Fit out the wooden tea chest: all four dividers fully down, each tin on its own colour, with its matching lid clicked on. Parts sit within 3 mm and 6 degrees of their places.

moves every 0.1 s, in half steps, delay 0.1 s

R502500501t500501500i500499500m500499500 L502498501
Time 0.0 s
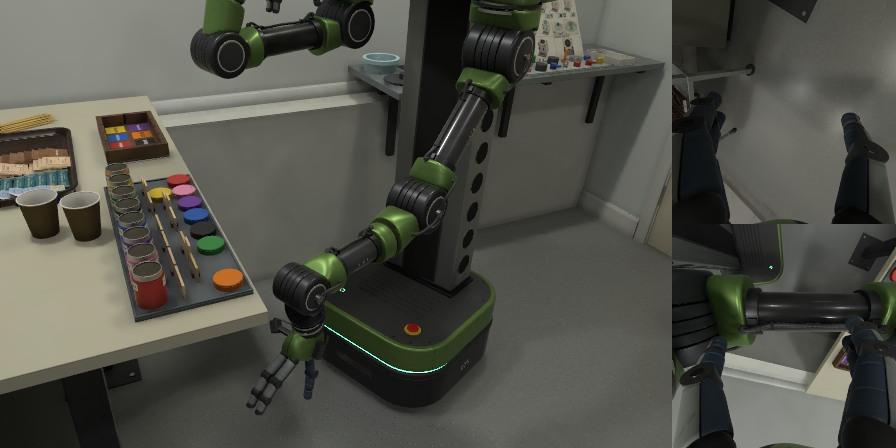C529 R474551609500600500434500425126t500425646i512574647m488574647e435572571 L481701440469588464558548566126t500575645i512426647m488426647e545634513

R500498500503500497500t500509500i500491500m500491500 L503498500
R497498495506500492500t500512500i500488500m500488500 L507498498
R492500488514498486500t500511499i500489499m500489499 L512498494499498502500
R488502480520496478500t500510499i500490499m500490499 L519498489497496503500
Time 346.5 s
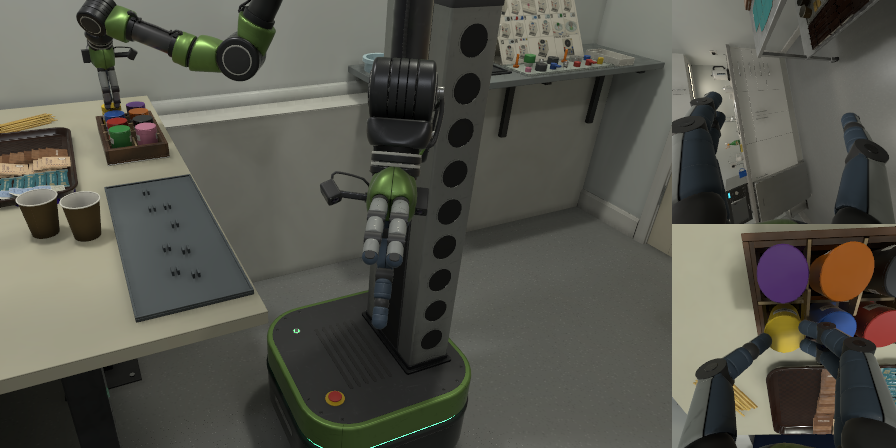C529 R352614608500600500548500413030t500478644i512524646m488525647e444577587 L515586373488546412506589545126t500575645i512426647m488426647e531586489

hold
R503506500
R503514500
R503522500
R503526500
R503534500
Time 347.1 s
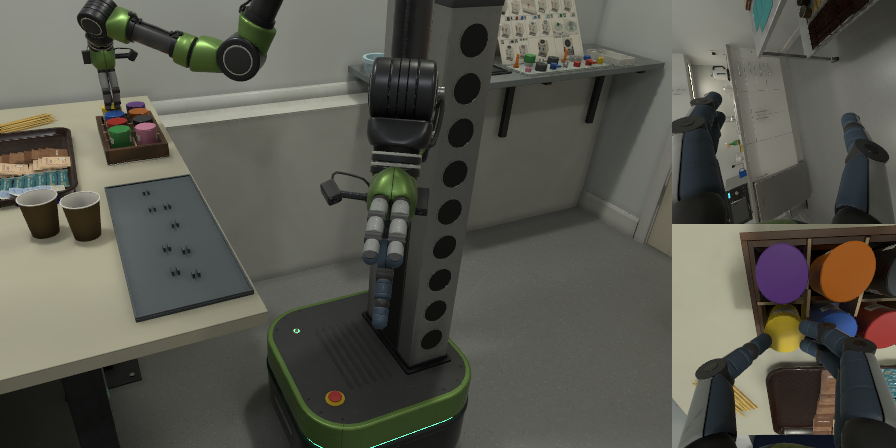C529 R352614608500600500548500413030t500478644i512524646m488525647e445578587 L516586373488546412506589545126t500575645i512426647m488426647e531586489

R502538501
R502540501
R503536500
R503526500
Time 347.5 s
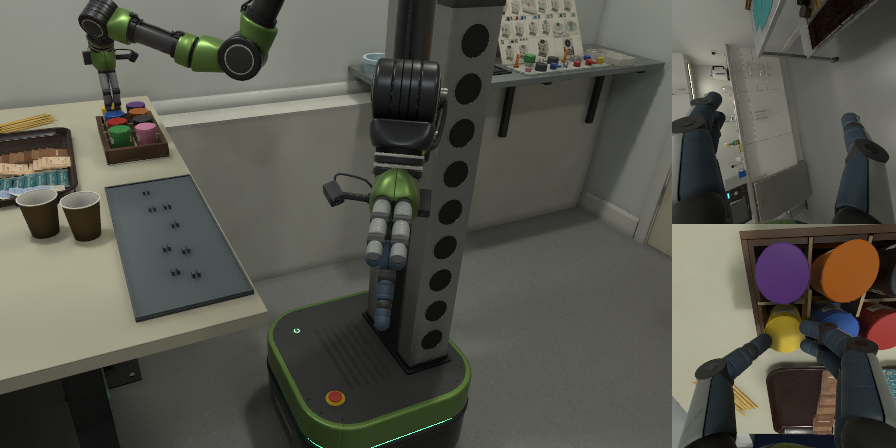C529 R352615608499600501548501413030t500478644i512525645m488525646e445577587 L516587372488546412506589545126t500575645i512426647m488426647e531586489

R503514500
R503508500
R503502500
hold
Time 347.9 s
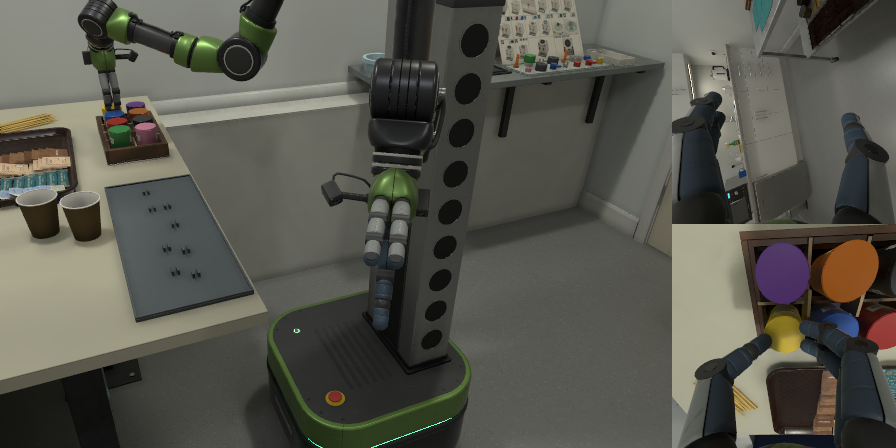C529 R352615608499600500548501412030t500478644i512525646m488525646e445578587 L516587373488546412506589545126t500575645i512426647m488426647e531586489

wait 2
R503500500t500522491i500481494m500480494
Rt500511497i500489498m500489498
Rt500498501i500499500m500498500
Rt500493501i500503500m500502500
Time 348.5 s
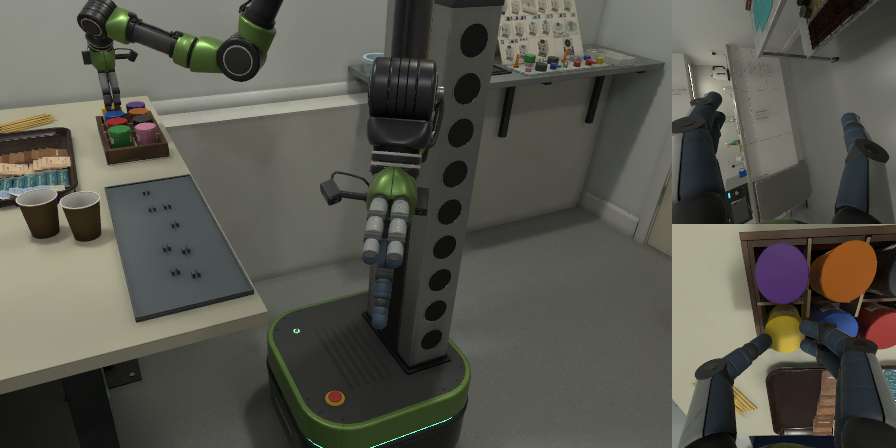C529 R352615608500600500548500413030t500478644i512525646m488525647e445578587 L515586373488546412506589545126t500575645i512426647m488426647e531586489

R502500501t500493501m500503500
R502500501t500492501i500504501m500504500
R502498501m500502500
R502492501t500496501i500500501
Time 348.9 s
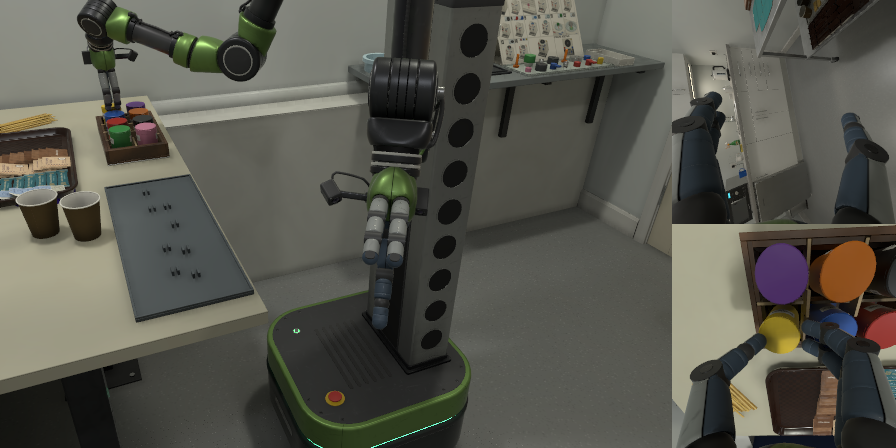C529 R352615608500600500548500413040t500471645i512528646m488528646e445578587 L515586373488546412506589545126t500575645i512426647m488426647e531586489

R502480501t500498501
R502468501t500500501i500499500
R502458501t500502500
R503454500t500503499
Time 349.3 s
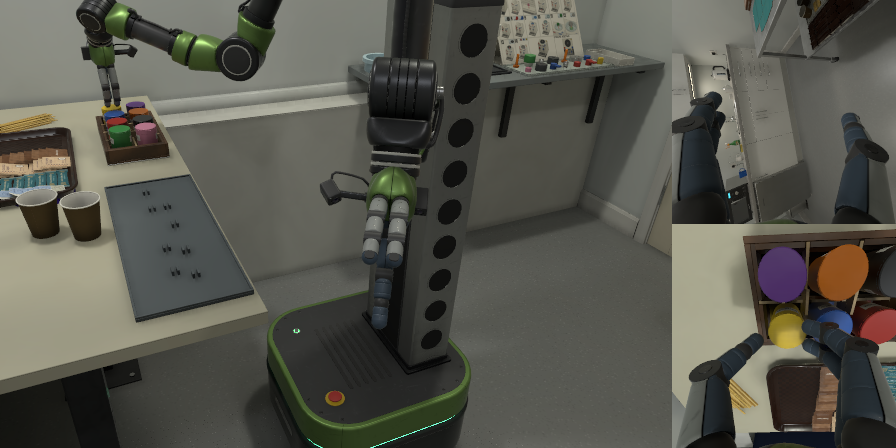C529 R352611608500600500548500413042t500469646i512528647m488528646e444577587 L515586373488546412506589545126t500575645i512426647m488426647e531586489

R503460500
R501470498
hold
hold
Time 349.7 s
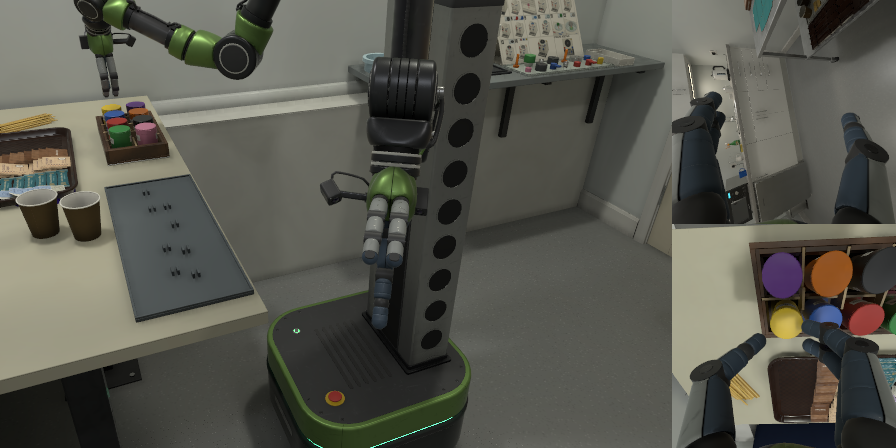C529 R352605608500600500548500413039t500471645i512527647m488528646e443577587 L515586373488546412506589545126t500575645i512426647m488426647e531586489

R502498501
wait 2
R503504497500502500500t500502500i500497499m500499500
R505512494500504500500t500506499i500494499m500495499
R505528494t500502500i500498500m500498500
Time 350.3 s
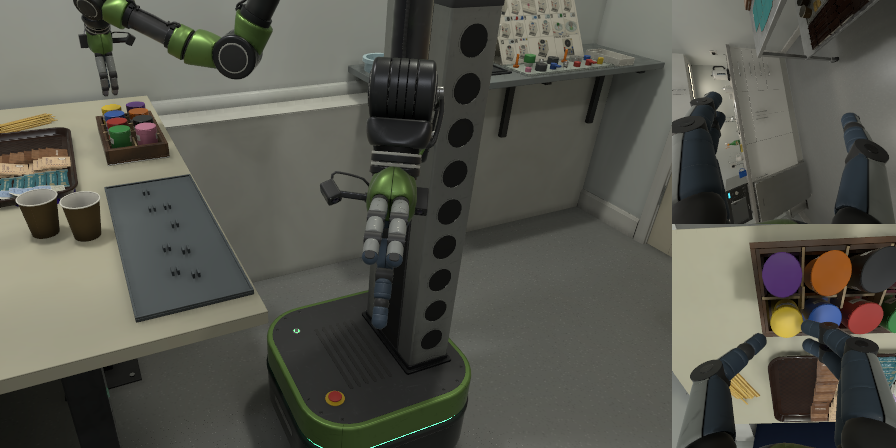C529 R352605608500600500548500412037t500472645i512526646m488528646e442576587 L515586373488546412506589545126t500575645i512426647m488426647e531586489

R504538495t500499500i500502500
R503542500m500501501
R503540500i500502500
R502530501
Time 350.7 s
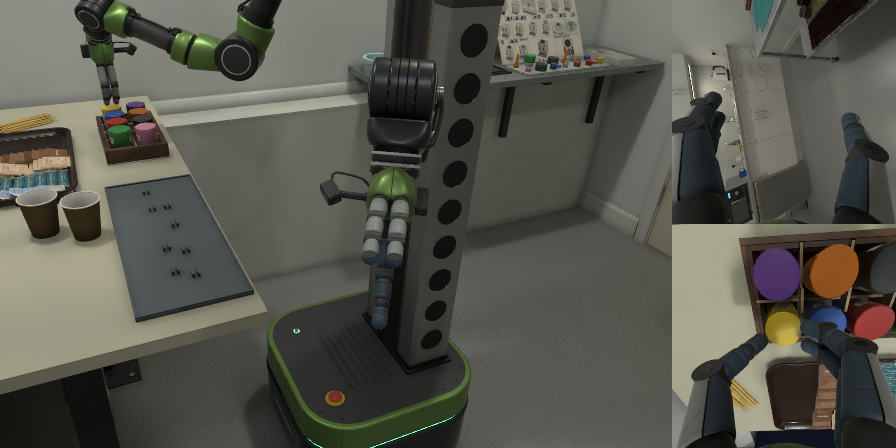C529 R352611607500600500547500412036t500473645i512526646m488526647e444577586 L515586373488546412506589545126t500575645i512426647m488426647e531586489

R502520501
R502508501
hold
Rt500500501
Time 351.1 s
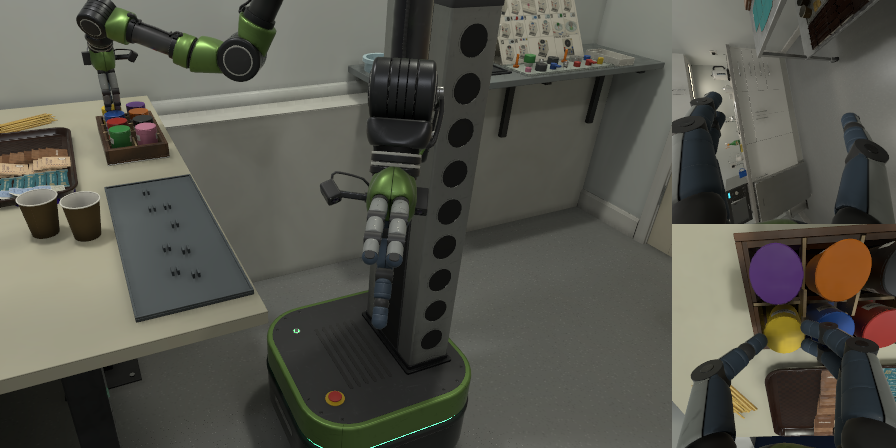C529 R352615607500600500547500412036t500473645i512526646m488526647e445578586 L515586373488546412506589545126t500575645i512426647m488426647e531586489

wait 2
Ri500496500
Rm500499500
Ri500495500
Rt500502500i500499500
Rt500507498i500497499m500495499
hold
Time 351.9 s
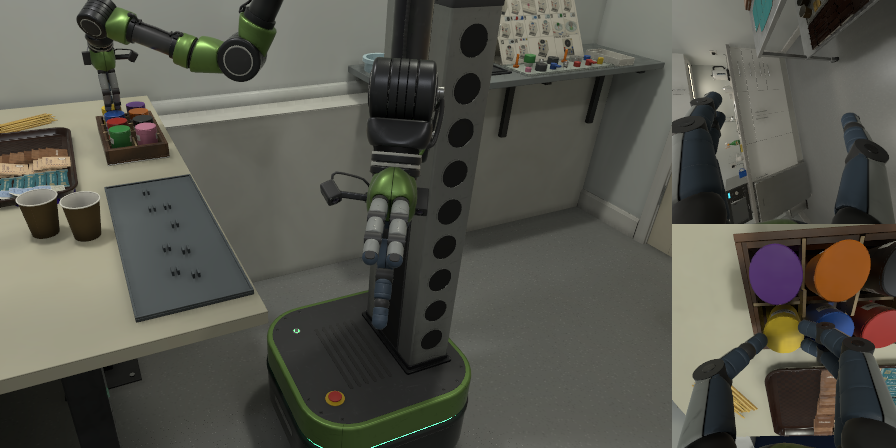C529 R352615607500600500547500412035t500473646i512524647m488526647e445578586 L515587373488546412506589545126t500575645i512426647m488426647e531586489

R502498501i500496499m500495499
R502496501
R502496501t500504499i500496499m500495499
R500496503t500505499i500495499
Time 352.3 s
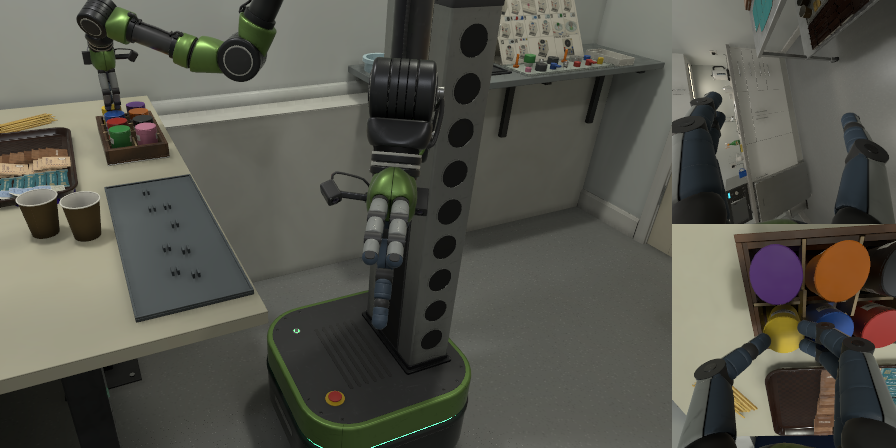C529 R352614607500600500547500412030t500477644i512523646m488524647e445578586 L515587373488546412506589545126t500575645i512426647m488426647e531586489

R499496504t500506499m500494499
R499496507t500507498i500494498m500494498
R501498506
R502500504t500509497i500493498m500492498
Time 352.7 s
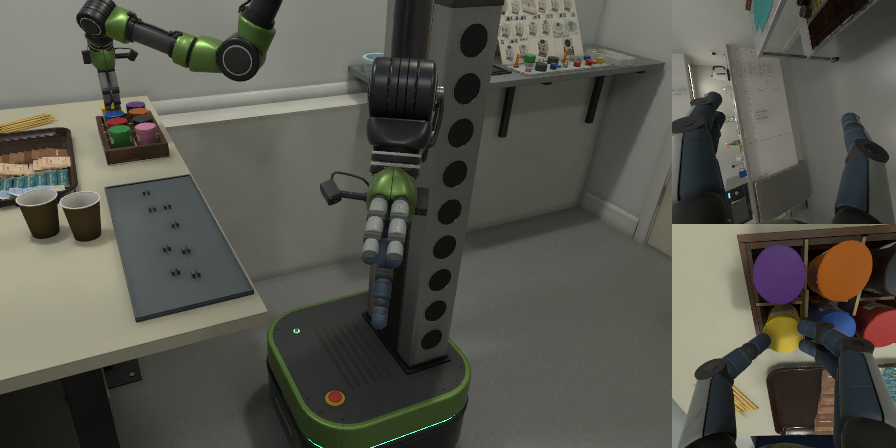C529 R352614608500600500547500412029t500476645i512523646m488524647e444578587 L515586373488546412506589545126t500575645i512426647m488426647e531586489

R502502501
R502504501t500511497i500491498m500491498
hold
Rt500512496i500490497m500489497
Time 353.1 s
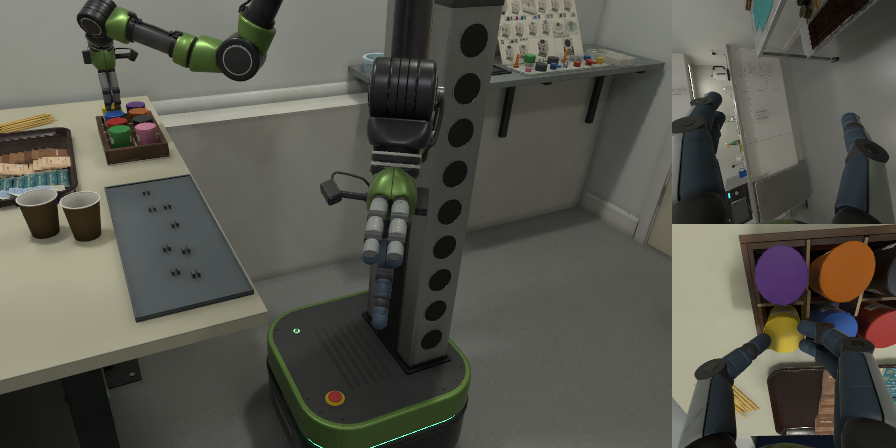C529 R352614608500600500547500412029t500477645i512523646m488524647e444578587 L515586373488546412506589545126t500575645i512426647m488426647e531586489

hold
Rt500514495i500488496m500488496
hold
Rt500515495i500487496m500486496
R502500501t500516494i500486495m500486495
hold
Rt500518493i500485495m500484495
hold
R502498501t500519492i500483494m500483494
hold
Rt500521492i500482494m500482494
hold
Rt500522491i500481493m500480493
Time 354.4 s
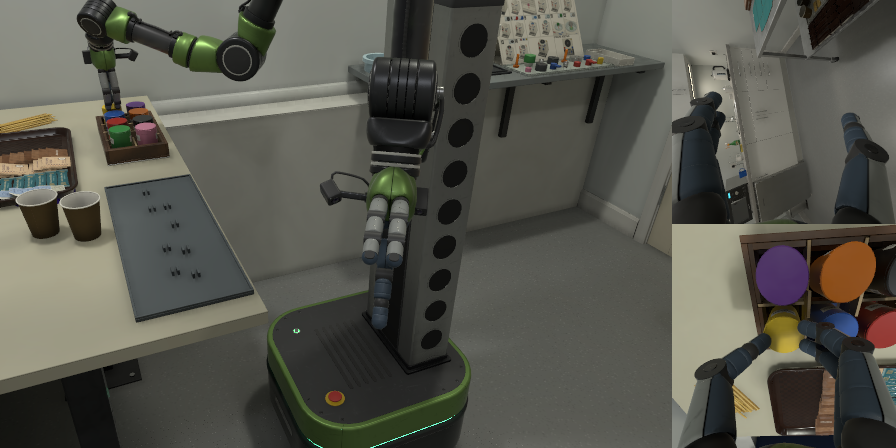C529 R352614608500600500547500412029t500477644i512523647m488524647e444578587 L515586373488546412506589545126t500575645i512426647m488426647e531586489

Rt500520492i500483494m500483494
Rt500510497i500492497m500491497
Rt500499500i500500499m500499499
Rt500496501i500503500m500502500
Rt500495501
Rt500495501
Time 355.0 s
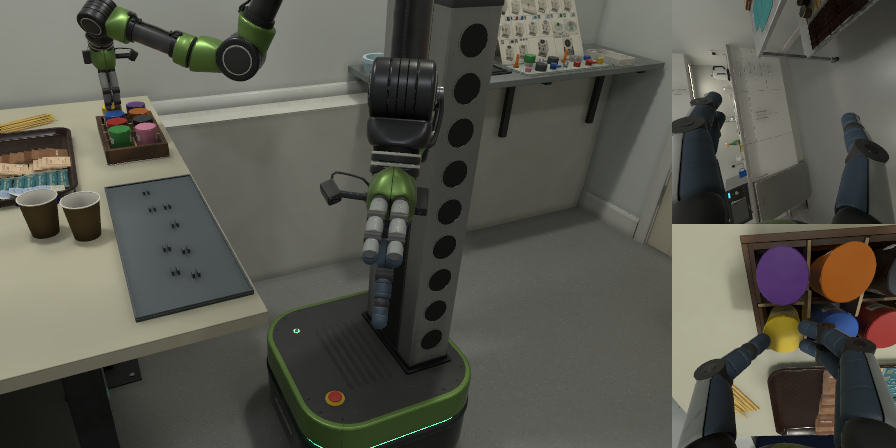C529 R352614608500600500547500412032t500475645i512524646m488525646e444578587 L515586373488546412506589545126t500575645i512426647m488426647e531586489

R501498498
R501496498t500498501
R501486498
R502474501
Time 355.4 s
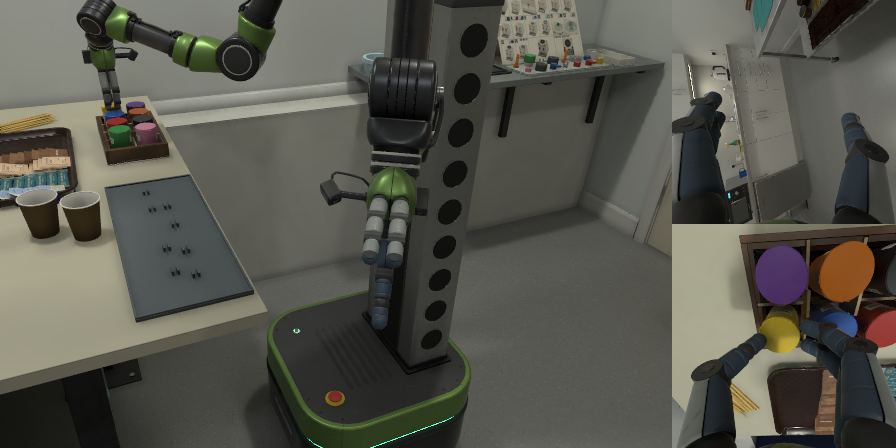C529 R352614608500600500547500412037t500471646i512526646m488526647e444578587 L515586373488546412506589545126t500575645i512426647m488426647e531586489

R502462501t500501500
R502454501
R503456500t500502499
R501464498
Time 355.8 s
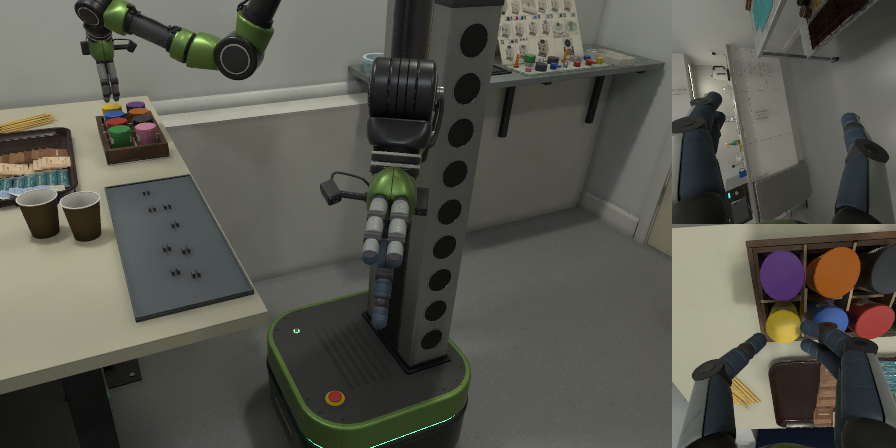C529 R352608608500600500547500412037t500472646i512526646m488526647e443577587 L515586373488546412506589545126t500575645i512426647m488426647e531586489

R503478500
hold
R502498501
hold
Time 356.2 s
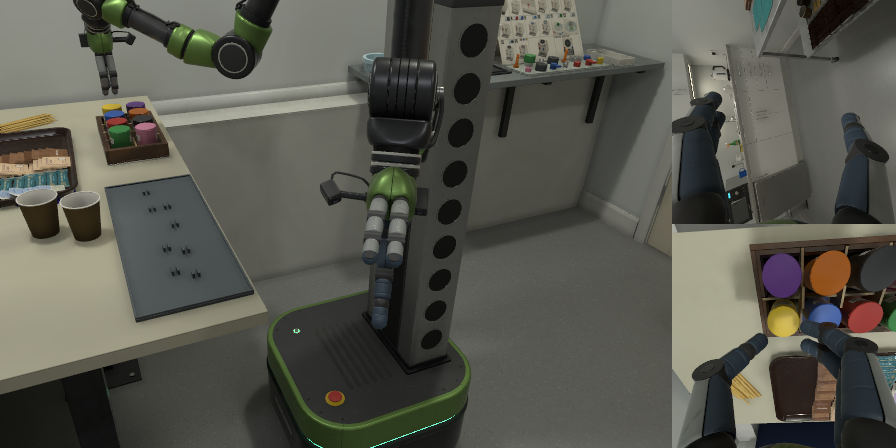C529 R352604608500600500547500412035t500473645i512526646m488526647e442576587 L515586373488546412506589545126t500575645i512426647m488426647e531586489

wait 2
R503498500t500499500i500501500m500501500
R505492497t500490500i500510500m500510500
R511486496t500484500i500516500m500516500
R520472491i500513500
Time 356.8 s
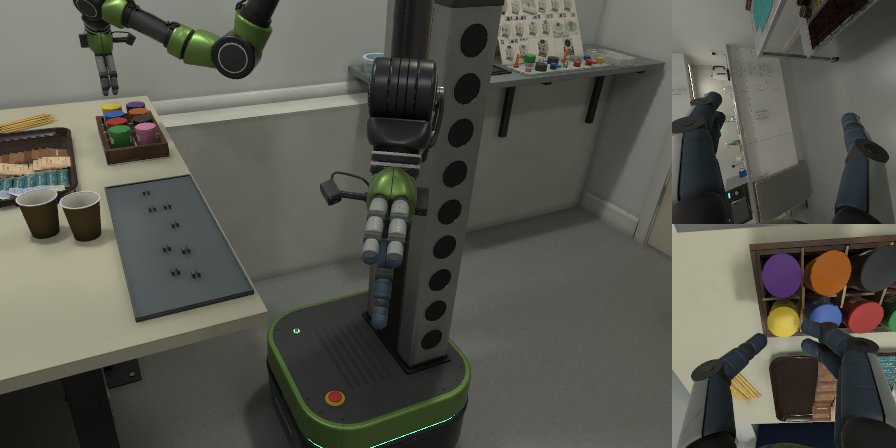C529 R352604608500600500547500412040t500471645i512528647m488528647e442576587 L515586373488546412506589545126t500575645i512426647m488426647e531586489

R528460487m500508500
R535448482i500503500
R539442480
R540442478
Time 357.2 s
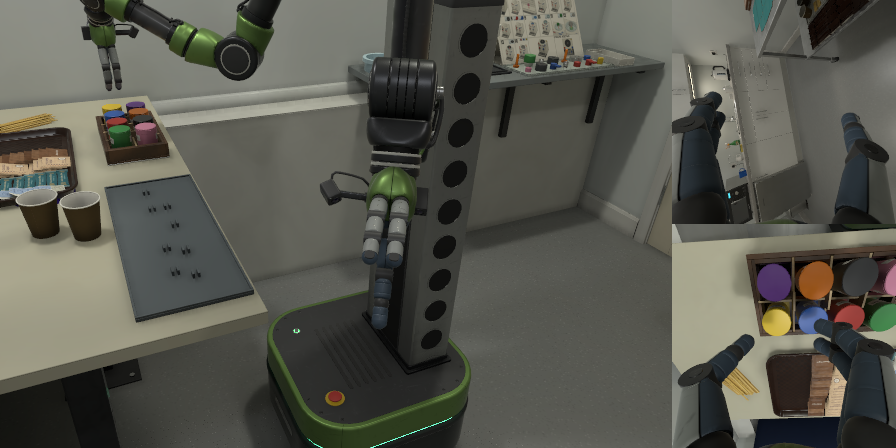C529 R356598606500600500547500412066t500458645i512541647m488541647e444577586 L515586373488546412506589545126t500575645i512426647m488426647e531586489

R538446479
R532452482
R530458485
R524464489
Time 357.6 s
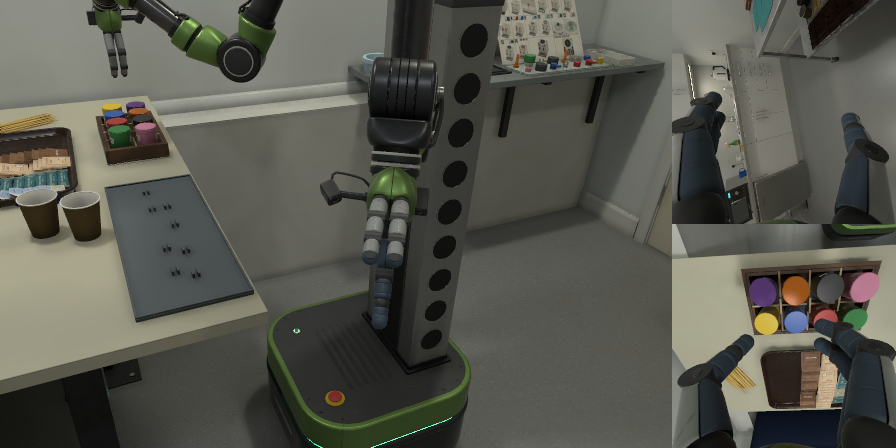C529 R362589602500600500547500412067t500457645i512541647m488541647e445578585 L515586373488546412506589545126t500575645i512426647m488426647e531586489

R520472491
R512480494
R508488496
R504494498
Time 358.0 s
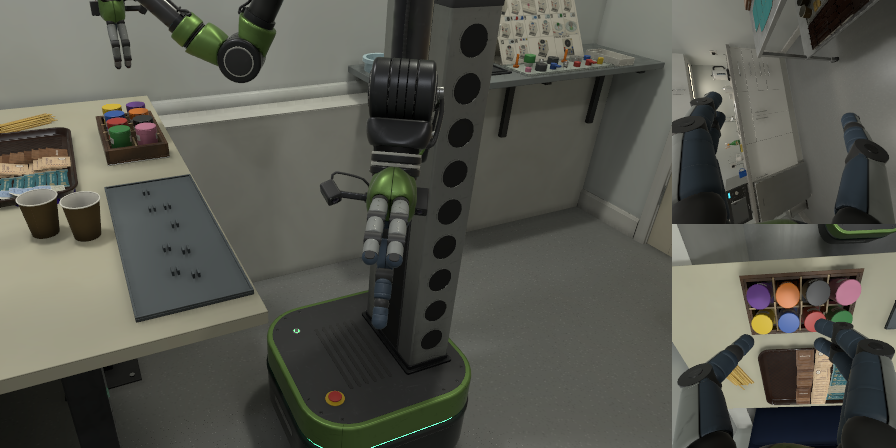C529 R366584600500600500547500412067t500457645i512541647m488541647e445578584 L515586373488546412506589545126t500575645i512426647m488426647e531586489

R503496500
hold
hold
hold
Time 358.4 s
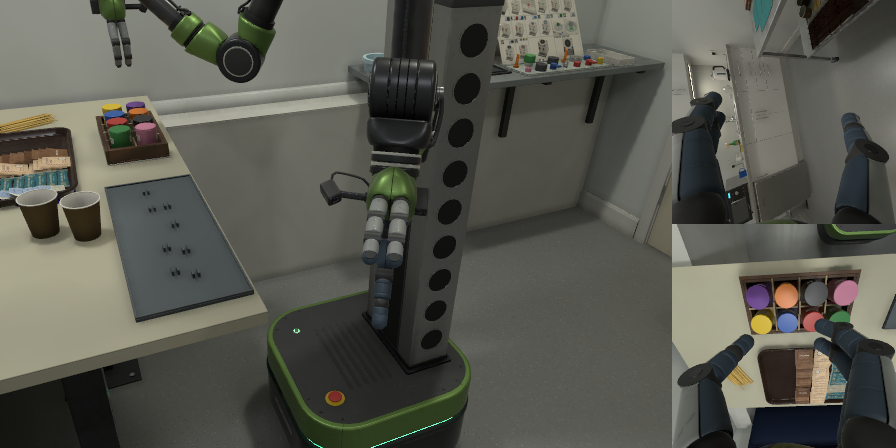C529 R366583600500600500547500412067t500457645i512541647m488541647e445578584 L515586373488546412506589545126t500575645i512426647m488426647e531586489

hold
hold
hold
hold
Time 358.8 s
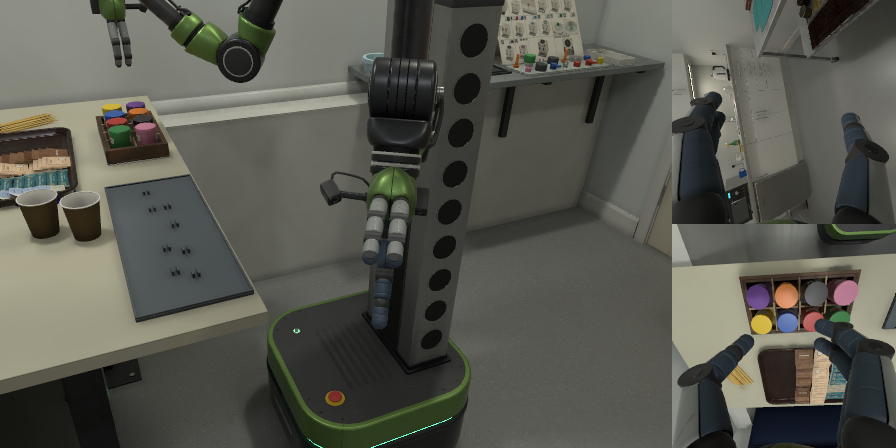C529 R366583600500600500547500412067t500457645i512541647m488541647e445578584 L515586373488546412506589545126t500575645i512426647m488426647e531586489

hold
hold
hold
hold
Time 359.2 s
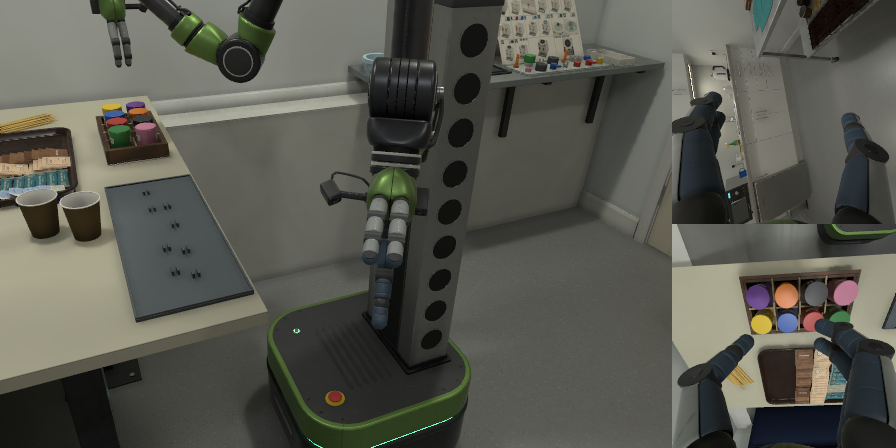C529 R366583600500600500547500412067t500457645i512541647m488541647e445578584 L515586373488546412506589545126t500575645i512426647m488426647e531586489

done
